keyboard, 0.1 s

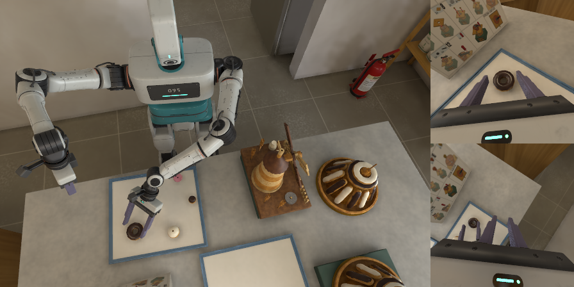R -475 890 284, -21 97 -15, -58 0 81, 32. L -307 1142 191, -39 71 -59, -83 1 56, 81. Base. Camera 1204, 1 89 45, 100 -2 0

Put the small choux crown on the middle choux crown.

L> a1 f5 s2
